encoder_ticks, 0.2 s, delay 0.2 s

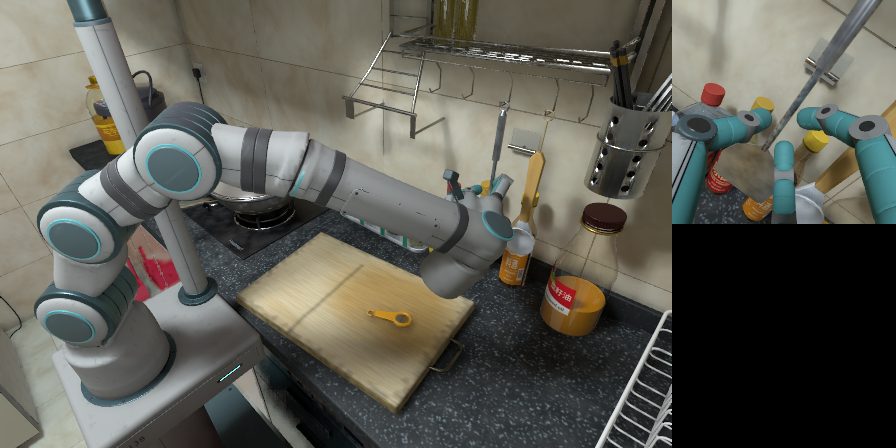R joints -45 27 22 71 100 63 -30, 347 702 1080, -30 95 -9, 95 30 0, 31, tips 0 -25 179, 22 13 179, -22 13 179. Camera 673 1 1538, -62 53 -58, 69 72 -8
1532,2355,2294,2853,3185,2770,1703,31,0,-25,179,22,13,179,-22,13,179

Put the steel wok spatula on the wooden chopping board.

1518,2372,2289,2833,3190,2754,1709,13,0,-15,179,14,8,179,-14,8,179
